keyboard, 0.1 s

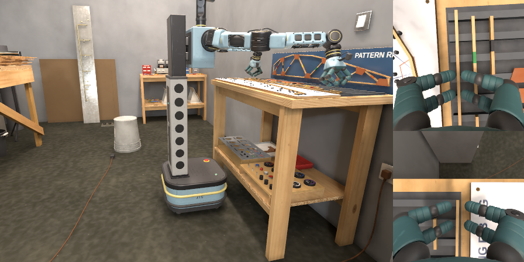R 619 114 1074, 8 94 -33, -97 0 -25, 18, tips 19 -17 109, 19 17 109, -19 17 109, -19 -17 109. L 431 114 1904, -7 94 34, 98 1 18, 7, tips 19 11 109, 19 -12 109, -19 -12 109, -19 12 109. Base. Camera 998, 0 28 96, 100 0 0

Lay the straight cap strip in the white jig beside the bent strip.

R> x1
